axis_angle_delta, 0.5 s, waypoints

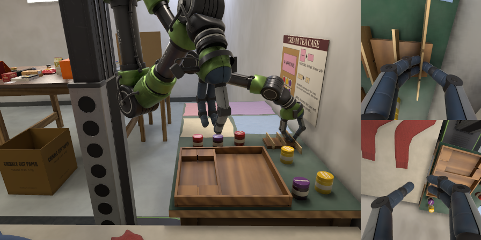R 318 -471 295, 0 0 -100, -31 95 0, 25, tips 0 -22 146, 12 21 147, -12 21 147. L 678 2 32, 12 0 -99, 99 0 12, 0, tips 0 9 145, 12 -8 146, -12 -8 146. Base. Camera 279 -957 487, -6 93 -35, 100 5 -5

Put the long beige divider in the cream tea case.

right position: 0.0 0.0 0.0; rotation: -0.98 -0.22 0.02 0.1; gripper: 2.6; thumb: 0.0 -0.1 0.0; index: 0.0 0.0 0.0; middle: 0.0 0.0 0.0
left position: -1.7 0.0 4.2; rotation: -0.06 0.05 -1.00 0.5; thumb: 0.0 -0.9 -0.4; index: 0.0 0.8 -0.3; middle: 0.0 0.8 -0.3
base: 0.0 0.0 0.0
